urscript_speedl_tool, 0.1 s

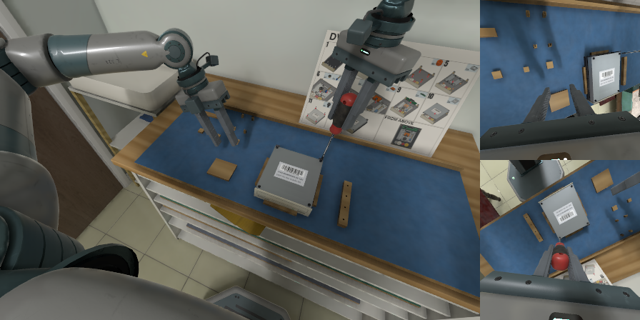R 231 309 381, -2 100 -1, -50 0 87, 31. L -43 430 430, 37 92 -16, 84 -40 -38, 50. Camera 509, 0 77 64, 100 0 0

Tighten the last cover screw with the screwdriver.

speedl(in_tool([0.002, 0.004, 0.000, 0.01, 0.00, -2.12]), a=5) # right
rq_move(210) # right
speedl(in_tool([0.000, 0.000, 0.000, 0.00, 0.00, 0.00]), a=5) # left
rq_move(155) # left
